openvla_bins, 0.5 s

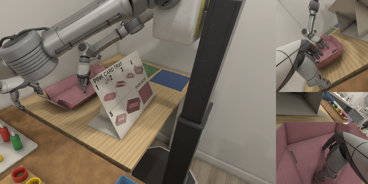R -321 -32 1141, -8 84 53, 1 54 -84, 53, tips 11 3 134, 16 97 136, 7 47 79, -11 44 70. L -480 34 823, 10 64 76, -49 70 -52, 78, tips 11 -4 134, 25 -100 135, 6 -97 135, -11 -97 131. Base. Camera 630, 7 -84 -54

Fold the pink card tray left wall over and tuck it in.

128 128 128 128 128 128 135 128 128 128 128 128 128 128 128 128 128 128 128 127 148 145 135 131 125 163 128 124 128 128 133 128 128 133 128 128 133 128 128 128 128
